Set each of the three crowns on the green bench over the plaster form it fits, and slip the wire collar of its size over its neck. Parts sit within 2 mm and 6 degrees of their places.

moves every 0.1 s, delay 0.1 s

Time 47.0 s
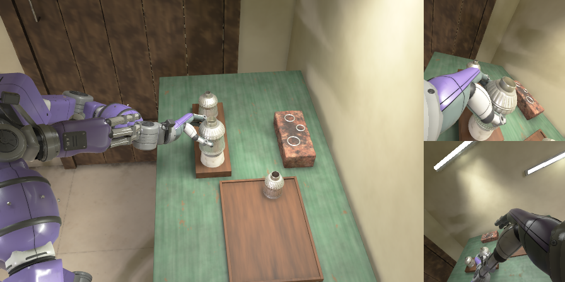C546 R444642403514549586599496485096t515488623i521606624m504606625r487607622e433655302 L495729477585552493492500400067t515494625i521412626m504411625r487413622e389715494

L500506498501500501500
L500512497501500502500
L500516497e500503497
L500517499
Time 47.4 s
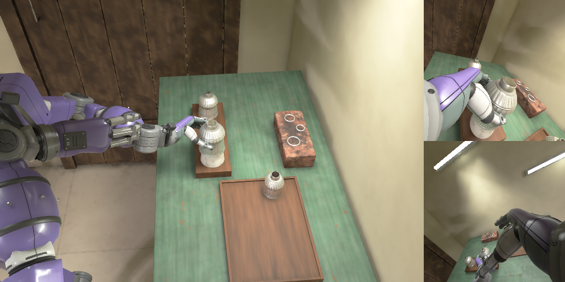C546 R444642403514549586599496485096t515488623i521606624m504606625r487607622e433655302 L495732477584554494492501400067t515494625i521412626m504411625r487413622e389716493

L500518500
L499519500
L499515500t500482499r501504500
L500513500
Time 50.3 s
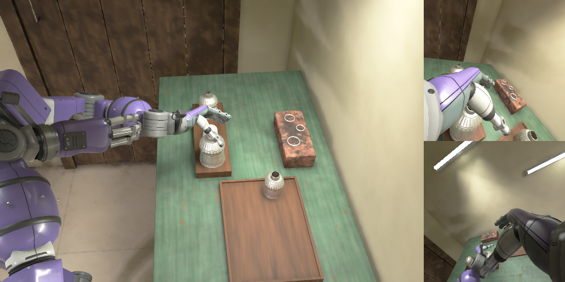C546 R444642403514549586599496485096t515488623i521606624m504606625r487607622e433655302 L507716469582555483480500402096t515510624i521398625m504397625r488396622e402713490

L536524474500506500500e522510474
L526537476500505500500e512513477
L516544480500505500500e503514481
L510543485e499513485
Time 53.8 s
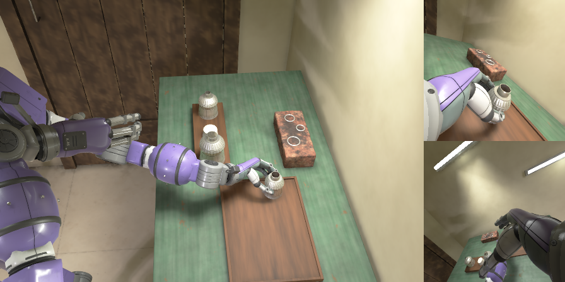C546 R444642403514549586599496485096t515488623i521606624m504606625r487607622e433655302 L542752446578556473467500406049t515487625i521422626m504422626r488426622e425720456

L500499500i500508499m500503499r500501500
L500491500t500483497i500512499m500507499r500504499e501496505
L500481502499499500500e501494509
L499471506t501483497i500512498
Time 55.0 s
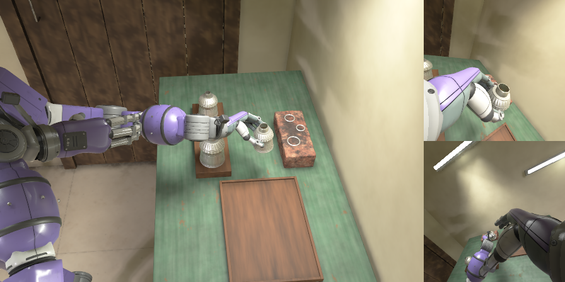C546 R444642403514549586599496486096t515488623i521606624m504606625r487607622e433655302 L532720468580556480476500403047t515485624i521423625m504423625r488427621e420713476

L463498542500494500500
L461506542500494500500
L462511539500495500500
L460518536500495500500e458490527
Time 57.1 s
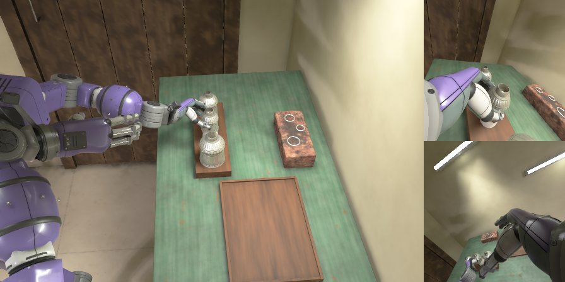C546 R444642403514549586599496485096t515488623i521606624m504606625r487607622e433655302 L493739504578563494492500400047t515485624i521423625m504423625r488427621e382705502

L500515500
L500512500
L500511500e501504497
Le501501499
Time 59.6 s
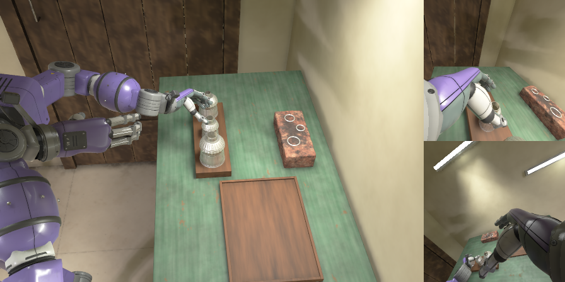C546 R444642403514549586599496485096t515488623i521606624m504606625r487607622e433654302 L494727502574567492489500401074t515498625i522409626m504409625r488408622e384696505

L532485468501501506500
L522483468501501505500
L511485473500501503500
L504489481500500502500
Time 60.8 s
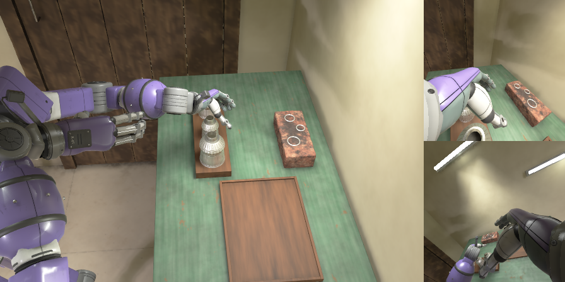C546 R448641404515549586599496485096t515488623i521606624m504606625r487607622e437654304 L512717487567574492487500401074t515498625i522409626m504409625r488408622e410705495

B551524500
B549523500
B541520500
B529514500
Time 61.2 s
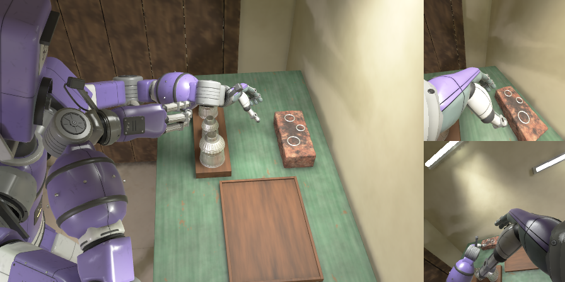C546 R471642413514549586599497485096t515488623i521606624m504606625r487607622e457654312 L534718495566575492487500401074t515498625i522409626m504409625r488408622e430705502

B514507500
hold
hold
hold
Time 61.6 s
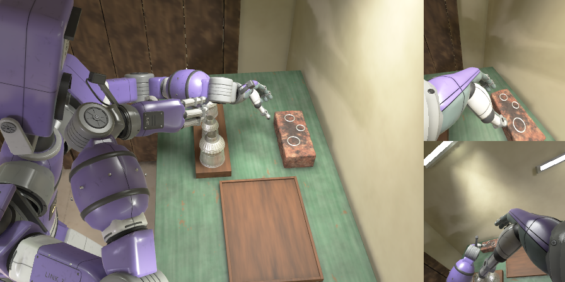C546 R477642416514549586599497486096t515488623i521606624m504606625r487607622e466655315 L540718498566574492487500401074t515498625i522409626m504409625r488408622e439705506

hold
hold
hold
hold
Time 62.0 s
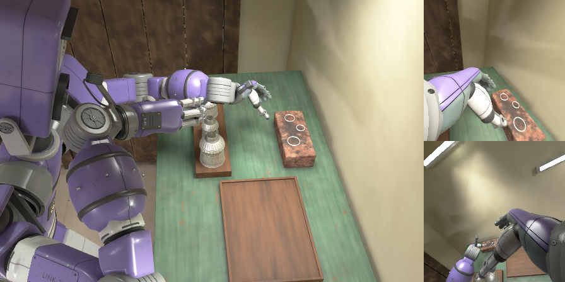C546 R477642415514549586599496485096t515488623i521606624m504606625r487607622e465655315 L539718498566574492487500401074t515498625i522409626m504409625r488408622e438705506

hold
hold
hold
Lt500501500i499498500m500503499
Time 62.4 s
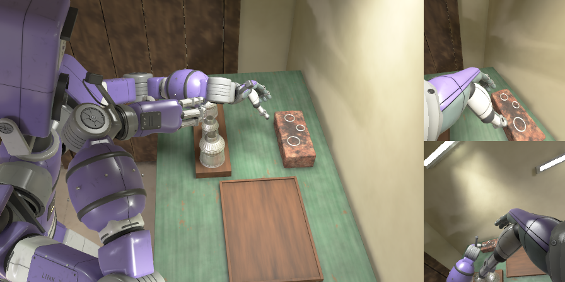C546 R476642415514549586599496485096t515488623i521606624m504606625r487607622e465654315 L539718498566574492487500401074t515498625i522409626m504409625r488408622e438705506

Lt499505500i497493500m500521493r500511499
Lt500510499i496489499m501538477r501537486
Lt500512498i495489498m502539462r502548461
Lm501524462r502534453
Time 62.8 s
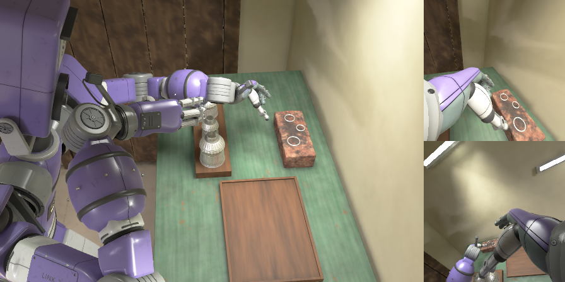C546 R476642415514549586599496485096t515488623i521606624m504606625r487607622e465654315 L539718497566574492487500401070t515505624i518400625m505441609r488437613e438705506

Lt500505499i498496499m501509478r502512463
Lm500503492
Lm500500494r500501494
Lt500493502i500502501r500500498
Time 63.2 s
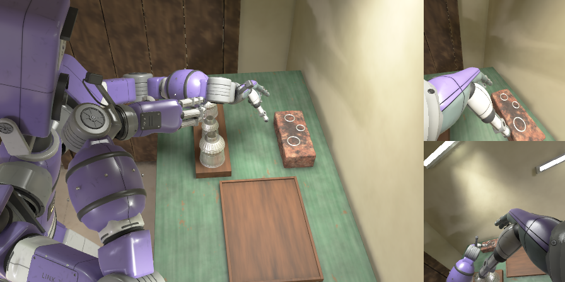C546 R476642415514549586599496485096t515488623i521606624m504606625r487607622e465654315 L539718497566574492488500401072t515512623i515394623m506457579r490460568e438705506

L503503503500499501500t500487502i500507502
L508508507500498502500t500485500i500511501
L514514511500497504500t500489497i500512501
L519519516501495506500t500491491i500512494
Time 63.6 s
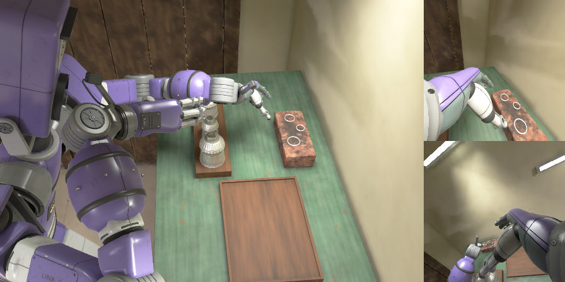C546 R476642415514549586599496485096t515488623i521606624m504606625r487607622e465654315 L542720499565576493489500401052t515498624i515404625m506456574r490460566e440705505

L524524520501494507500t501488484i500512487
L527527523500493508500t501491486i501512483
L525526522500493508500i501508489
L523524520501493508500t500497497
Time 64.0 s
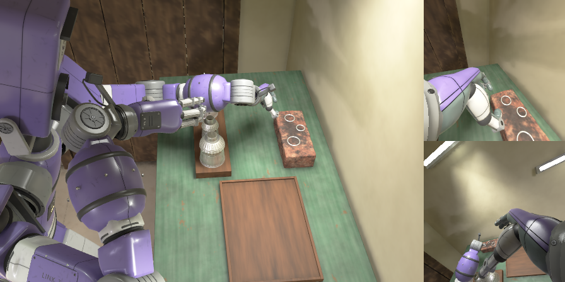C546 R476642415515549586599496485096t515488623i521606624m504606625r487607622e465654315 L551731508557582498498499400031t516485608i516422610m506456574r490459566e449706497

L519519516501495506500t499499500i499500500
L513513511501496504500t500495499i500504499m500500498r500500498
L507508507t500499499i500501499m501500500r500501500
L504504504m500500501
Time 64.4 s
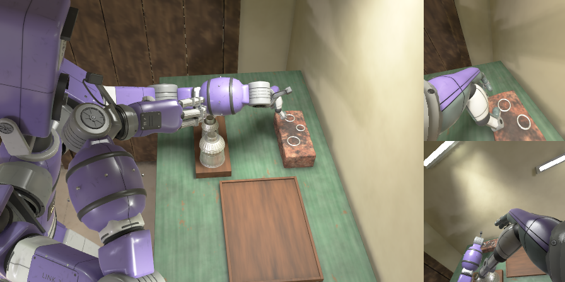C546 R476642415514549586599496485096t515488623i521606624m504606625r487607622e465654315 L558738514549587502505500400025t516481607i516425608m506456573r490459565e459703489

L502502502t500501500m500500501r500500501
L501501501
hold
hold
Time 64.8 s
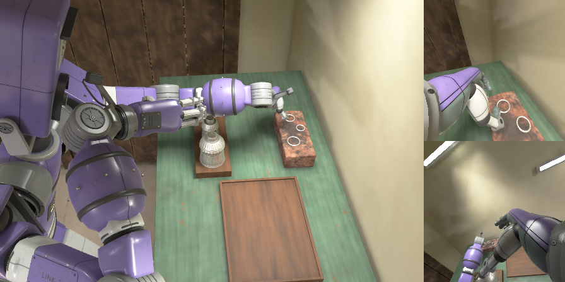C546 R476642415514549586599496485096t515488623i521606624m504606625r487607622e465654315 L559739515549587503505500400026t516482606i516424607m506456574r490460566e460702487

L505505500
L510511500
L514515499
L514516500
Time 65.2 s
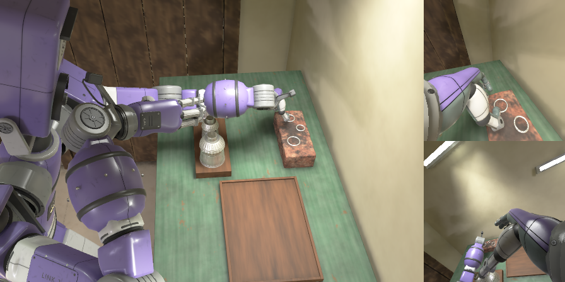C546 R476642415514549586599496485096t515488623i521606624m504606625r487607622e465654315 L561742515549587503505500400026t516482607i516424607m506456574r490460566e462702485

L510513500500499500500
L505510500
L502509500500500500500
L500508500
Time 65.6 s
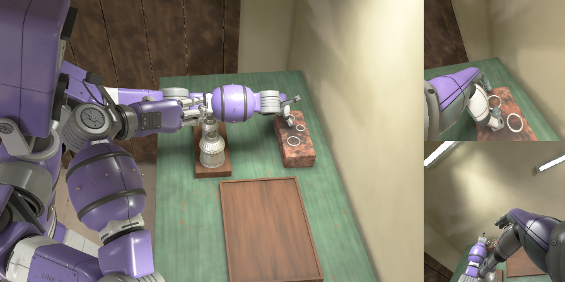C546 R476642415514549586599496485096t515488623i521606624m504606625r487607622e465654315 L565747515549587503506500400026t516482607i516424607m506456574r490460566e468699478

L500508500
L500507500
L500504500
L500504500
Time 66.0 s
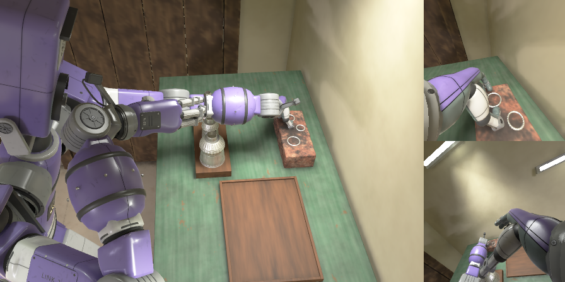C546 R476641415514549586599496485096t515488623i521606624m504606625r487607622e465654315 L565750515549587503505500400026t516482606i516424607m506456574r490460566e468699477

hold
Li500500501
Lt500498500i500502501
Lt501492500i501508501
L500503500t501488500i501512501
Lt500498500i500501500
Lt499498499i500501499m500500497r500500497
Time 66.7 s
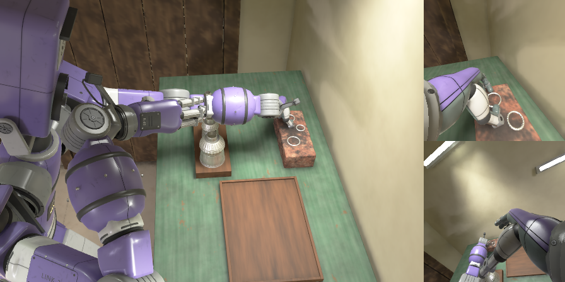C546 R476642415514549586599496485096t515488623i521606624m504606625r487607622e465655315 L565750515549587503505500400019t517477607i517429608m506456574r490460566e469699477

Li500502498
Lt499497499i500504499m500500497r500500497
Lm500500497r500500497
hold
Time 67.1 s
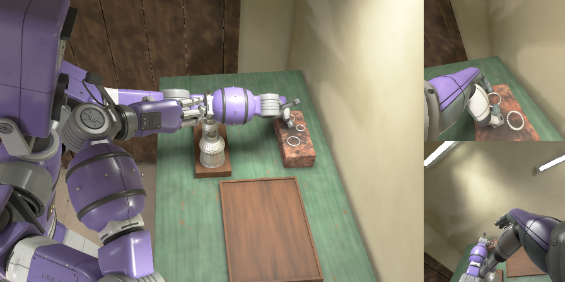C546 R476642415514549586599496485096t515488623i521606624m504606625r487607622e465655315 L565750515549587503505500400019t517477606i517429607m506456571r490460563e469699477

Lt500496499m500500497r500500497
hold
Lm500500497r500499498
hold
L499502500
L499497500t499496499m500499498r500499498
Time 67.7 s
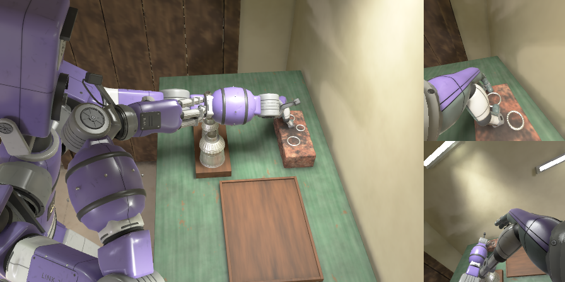C546 R476641415514549586599496485096t515488623i521606624m504606625r487607622e465654315 L565750515549587503505500400019t518477606i517429607m506456566r490459559e469699477

L499490500
L498485501500501500500t500497499m500500499
L495483501500502500500t500498499i500502499m500501501r500500501
L488478502500505500500m500501502r500500502e481506528
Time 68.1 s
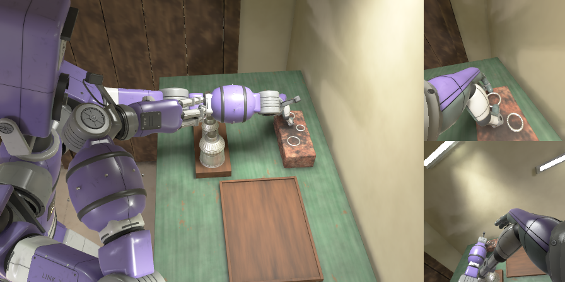C546 R476641415514549586599496486096t515488623i521606624m504606625r487607622e465654315 L565746515549587503505500400020t517477606i517429608m506455564r490458557e467699479

L480472504499509500500m500500503
L468470504499514500500t500498500r500501502
L460470503499517500500
L452479500500517500500i500503499
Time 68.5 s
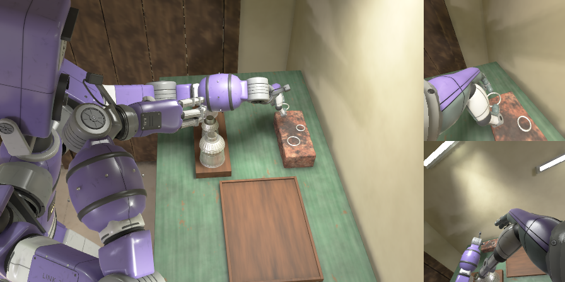C546 R476641415514549586599496486096t515488623i521606624m504606625r487607622e465655315 L557736516550587496493500400019t517477606i517429607m506456567r490458559e455702494

L447488498500517500500t500497499e439487548
L446497496500517501500i500504499m500500499r500499499e438475545
L448498496499517501500t500496499m500500498r500499498
L455500495499514501500i501504499e453443534
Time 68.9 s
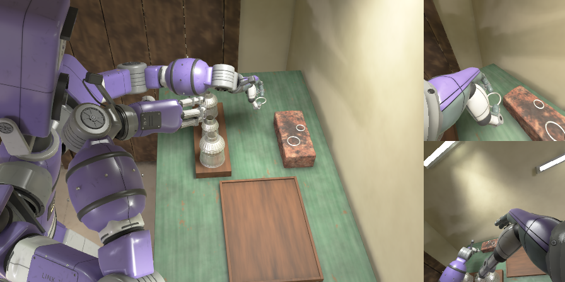C546 R476641415514549586599496486096t515488623i521606624m504606625r487607622e465654315 L535730515548587486470501405019t517477606i517429607m506456567r490459560e431698513

L462499494499512500500m500500498e469419526
L467500493499511500500r500500499e485402513
L463500492499512501500e495400499
L453502493499512501500
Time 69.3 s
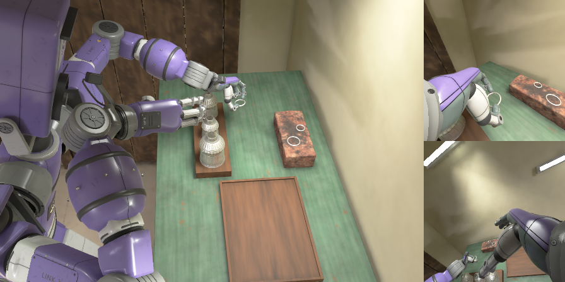C546 R476641415514549586599496486096t515488623i521606624m504606625r487607622e465654315 L519730512545586478453502412019t517477607i517429608m506456565r490458558e417667524

L447502494499512501500
L448502493499512501500
L458502493499510501500
L470502495499507501500
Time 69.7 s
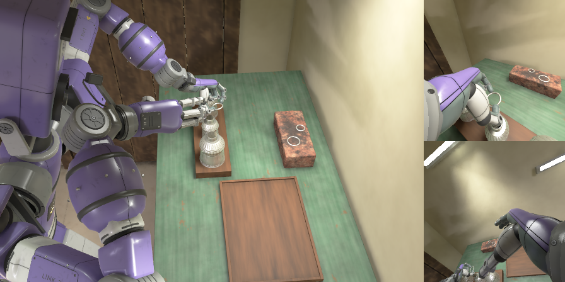C546 R476641415514549586599496486096t515488623i521606624m504606625r487607622e465655315 L499730509540587470439501421019t517477607i517429608m506456565r490458557e409642521

L482501497499504501500
L491501498t501497499i500503499m500500501
L496500499t501498499i500502499m500500502r500500501
Lr500500502
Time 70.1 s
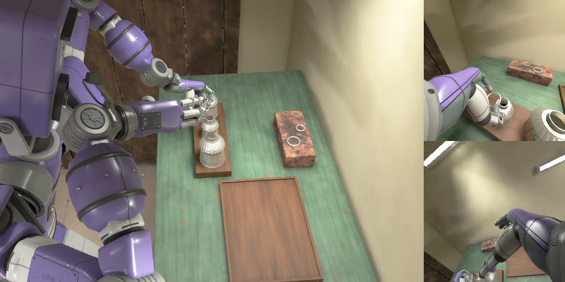C546 R476642415514549586599496486096t515488623i521606624m504606625r487607622e465655315 L490731507537587467434500425019t517477607i517429608m506456565r490458557e403638520

Lm500500502
Lr500501502
hold
hold
L506504496501500501500
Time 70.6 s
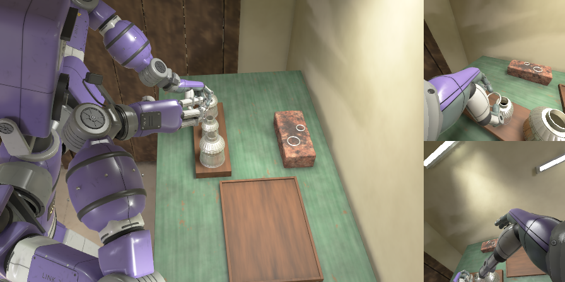C546 R476642415514549586599496485096t515488623i521606624m504606625r487607622e465655315 L489731507537587467434499425019t517477606i517429607m506456567r490459560e403638519

L511507491502500502500
L513509489502500502500
L512508491502500502500
L508509495
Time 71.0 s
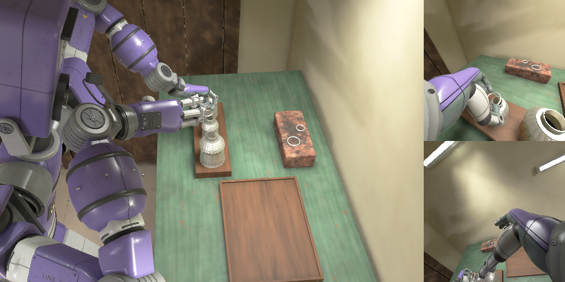C546 R476642415514549586599496485096t515488623i521606624m504606625r487607622e465654315 L493734503535588468433500425019t517477606i517429607m506456567r490459560e407641520

L503509498
L500508499
L500508500
L500508500
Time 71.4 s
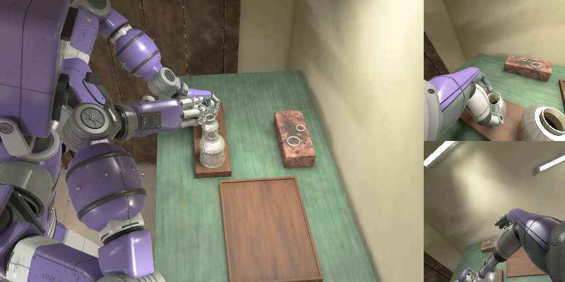C546 R476641415514549586599496485096t515488623i521606624m504606625r487607622e465654315 L495737502534589469433500425019t518477606i517429607m506456567r490459560e410646522

L500508500
L500505500
hold
hold
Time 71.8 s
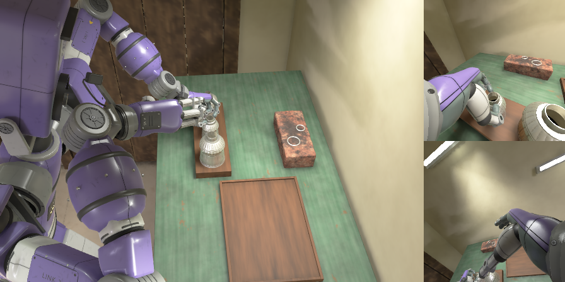C546 R476642415514549586599496485096t515488623i521606624m504606625r487607622e465655315 L495740502534589469433500425019t518477606i517429607m506456567r490459560e410648522

hold
L500500500500499500500t500499500i500501500
L500499500500498500500t500500501i500501500
L500499500500497500500t500501500i500499500
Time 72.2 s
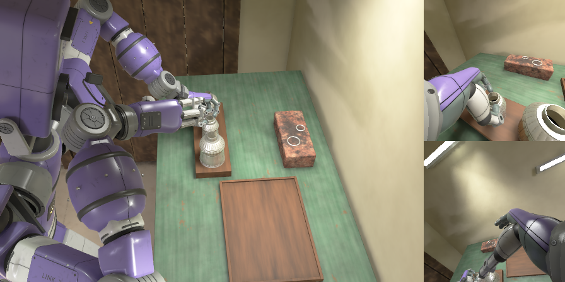C546 R476642415514549586599496485096t515488623i521606624m504606625r487607622e465655315 L495740503534589470434500425019t517477606i517429608m506456567r490459560e410649522

L500499500500497500500t500502500i500498500
L500499500500497500500t500503500i500497500
L500498500500497500500t498506500i499494500m500500502r500500502
L500493500m500501504r500501504
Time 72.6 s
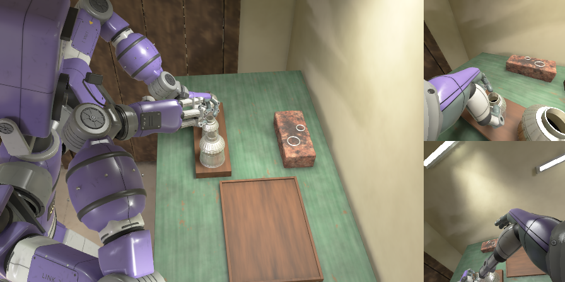C546 R476642415514549586599496485096t515488623i521606624m504606625r487607622e465655315 L495739503536589471437500422023t517480607i517427608m506456568r490459560e411649522

L501487500t499504500m500501505r500501504
L508485500500499500500m500500504r500500503
L517488500500497500500i500499500e506500500
L530495501500494500500r500500501e515520503
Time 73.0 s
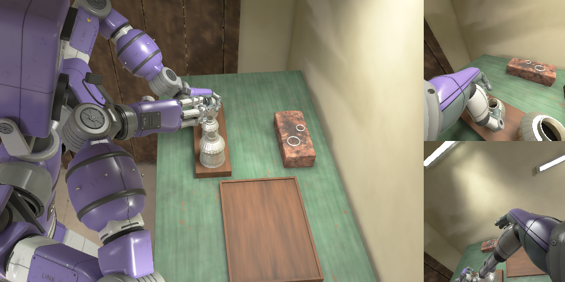C546 R476641415514549586599496485096t515488623i521606624m504606625r487607622e465655315 L497734503536589472439500421030t516484607i516422608m506457573r490460565e410646522

L542500501500492499500m500500501e516545507
L549502502500490499500
L551503503500488499500e518600495
L553504500500486499500
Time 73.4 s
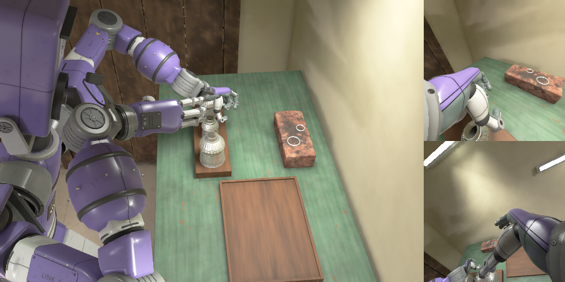C546 R476642415514549586599496485096t515488623i521606624m504606625r487607622e465654315 L515734504540589476449500414030t516484607i516422608m506456574r490460566e416664524

L555503493500486499500
L553504490501484499500
L552504487501482499500
L551504485501481498500
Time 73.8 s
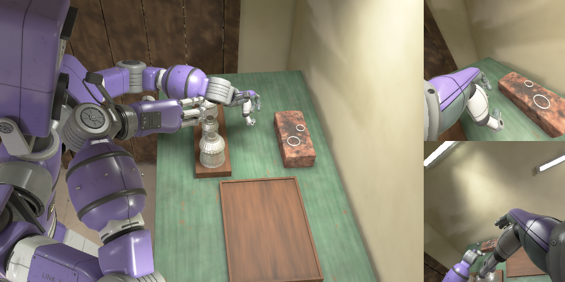C546 R476641415515549586599496485096t515488623i521606624m504606625r487607622e465654315 L537736502544588485469499405030t516484607i516422608m506456574r490460566e433699512

L548503484501481498500e556510449
L539503481502480498500e549502451
L530501479502480498500
L519502478502482498500
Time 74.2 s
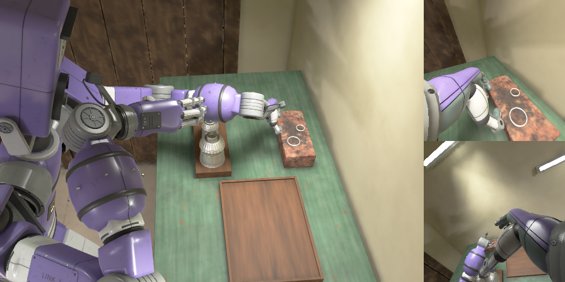C546 R476642415514549586599496485096t515488623i521606624m504606625r487607622e465654315 L554738496547588497496499400030t516484607i516422608m506456574r490460566e455705492

L511500479502485498500
L506501483501488499500
L503500488500492499500
L501501492500495500500
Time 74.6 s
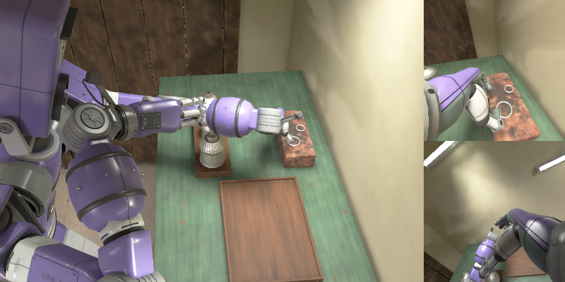C546 R476641415514549586599496485096t515488623i521606624m504606625r487607622e465654315 L559739488548587508516500401030t516484607i516422608m506456574r490460566e466704477

L500501495
hold
hold
hold
L506507500
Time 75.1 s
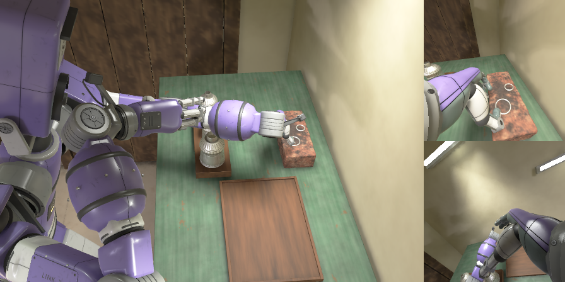C546 R476642415514549586599496485096t515488623i521606624m504606625r487607622e465655315 L559739486547588509519500402030t516484607i516422608m506456574r490460566e467704474

L512514501
L514517502500501499500
L512516502
L508514502
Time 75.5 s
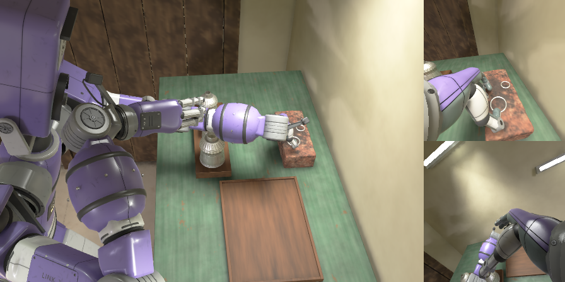C546 R476642415514549586599496485096t515488623i521606624m504606625r487607622e465655315 L563744487548587509518500402030t516484607i516422608m506456574r490460566e470702470

L504511501
L501509501
L500508500
L500506499
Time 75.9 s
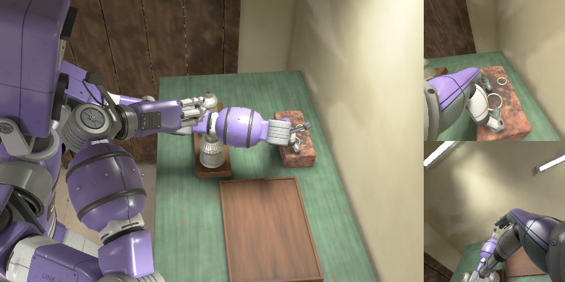C546 R476642415514549586599496485096t515488623i521606624m504606625r487607622e465654315 L565749487548587509518500402030t516484607i516422608m506456574r490460566e471701466

hold
hold
hold
Lt500495499i500506500
Lt501489499i501511500
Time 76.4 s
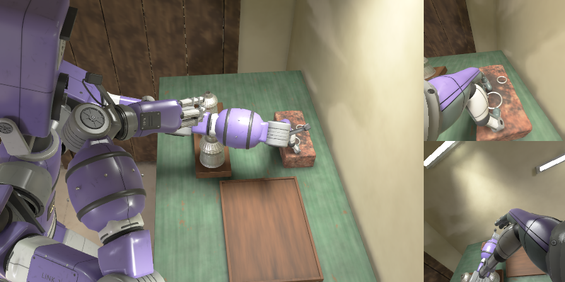C546 R476642415514549586599496485096t515488623i521606624m504606625r487607622e465655315 L565749487549587509518500402030t516484607i516422607m506456574r490460566e471702466

Lt501490500i501509500
Lt500499500i500501500m500500499
Lt500498499i501502499m500500497r500500497
hold
Lm500500497r500500497
